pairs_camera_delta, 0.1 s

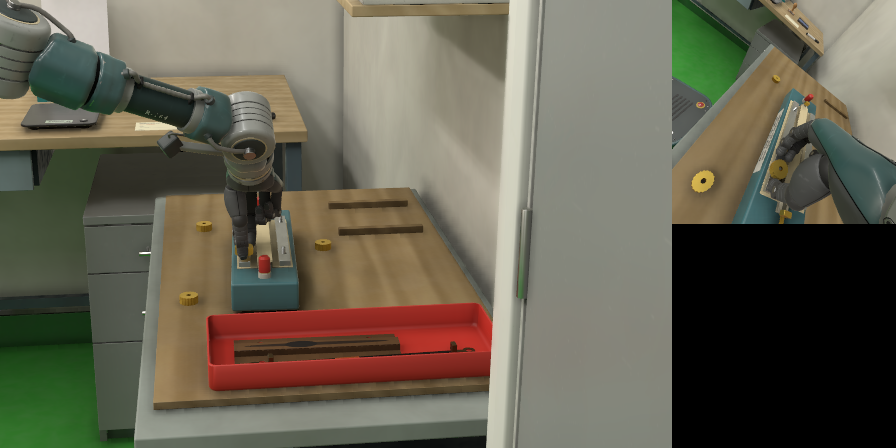R -131 28 1590, 0 95 32, -2 -32 95, 31, tips 15 23 124, 24 70 125, 6 70 125, -10 41 66, -22 39 60. Base. Camera 623, 0 -95 -32

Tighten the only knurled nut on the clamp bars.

position x=+0 y=+0 z=+1 rotation rx=+0.1 ry=-26.3 rz=-9.0 grip=-8 thumb thumb_x=+0 thumb_y=+4 thumb_z=+0 index index_x=+0 index_y=-5 index_z=+0 middle middle_x=+0 middle_y=-4 middle_z=+0 ring ring_x=+0 ring_y=+0 ring_z=+0 little little_x=+0 little_y=+0 little_z=+0
